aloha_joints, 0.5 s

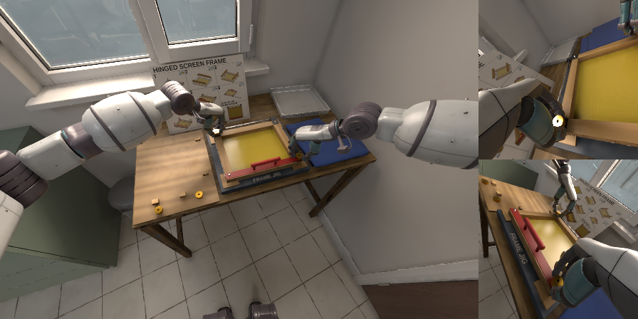R joints 94 77 -94 118 76 -36 0, 585 -310 81, -2 0 -100, 73 69 -1, 18, tips 21 39 153, 34 79 154, 9 77 154. L joints 85 36 -75 94 62 -53 10, 767 18 78, 1 0 -100, -67 74 -1, 17, tips 23 -40 153, 34 -79 155, 9 -76 154. Torso joints 486. Base. Head -8 54. Camera 185 -10 641, 59 -8 -80, -13 -99 0
[1.484, 0.625, -1.313, 1.642, 1.081, -0.920, 0.169, 0.15, 0.023, -0.040, 0.153, 0.034, -0.079, 0.155, 0.009, -0.076, 0.154, 1.634, 1.341, -1.643, 2.063, 1.321, -0.635, 0.005, 0.15, 0.021, 0.039, 0.153, 0.034, 0.079, 0.154, 0.009, 0.077, 0.154, 0.486, 0.000, 0.000, 0.000, -0.134, 0.935]

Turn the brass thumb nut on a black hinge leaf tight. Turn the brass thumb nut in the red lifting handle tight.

[1.521, 0.551, -1.291, 1.407, 1.638, -1.046, -0.777, 0.03, 0.021, -0.043, 0.152, 0.033, -0.075, 0.154, 0.009, -0.074, 0.153, 1.432, 1.317, -1.460, 2.215, 0.661, -0.944, 1.054, 0.03, 0.022, 0.044, 0.152, 0.033, 0.075, 0.153, 0.009, 0.073, 0.153, 0.487, 0.000, 0.000, 0.000, -0.133, 0.935]
